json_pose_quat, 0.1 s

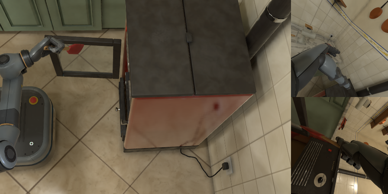R 399 72 859, 96 -22 -17, 26 94 24, 0, tips 68 95 79, 25 45 63, 6 45 58, -14 42 51. L 432 329 1353, 95 -22 -24, -20 -97 11, 96, tips 17 13 122, 29 -106 124, 6 -107 125, -18 -107 121. Camera 528 -543 1997, 12 35 -93, 99 -7 10
{"right": {"position": [0.399, 0.072, 0.859], "rotation": [0.646, 0.179, 0.742, 0.006], "gripper": 0.000, "thumb": [0.068, 0.095, 0.079], "index": [0.025, 0.045, 0.063], "middle": [0.006, 0.045, 0.058], "ring": [-0.014, 0.042, 0.051]}, "left": {"position": [0.432, 0.329, 1.353], "rotation": [0.104, 0.786, -0.048, 0.608], "gripper": 0.096, "thumb": [0.017, 0.013, 0.122], "index": [0.029, -0.106, 0.124], "middle": [0.006, -0.107, 0.125], "ring": [-0.018, -0.107, 0.121]}}

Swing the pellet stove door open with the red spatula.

{"right": {"position": [0.399, 0.073, 0.859], "rotation": [0.647, 0.181, 0.740, 0.006], "thumb": [0.066, 0.095, 0.079], "index": [0.025, 0.046, 0.059], "middle": [0.006, 0.046, 0.055], "ring": [-0.014, 0.043, 0.048]}, "left": {"position": [0.432, 0.330, 1.353]}}
